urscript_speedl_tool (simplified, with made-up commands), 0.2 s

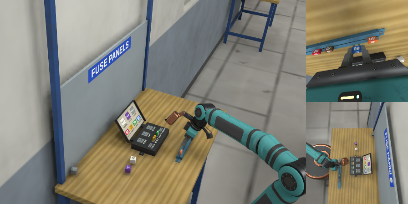R 269 1186 1466, -31 94 13, -38 0 -92, 26. Camera 2108, 5 55 84, 100 -9 0

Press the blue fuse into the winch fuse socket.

speedl(in_tool([-0.187, -0.074, -0.023, 0.00, 0.00, 0.00]), a=5)
rq_move(255)
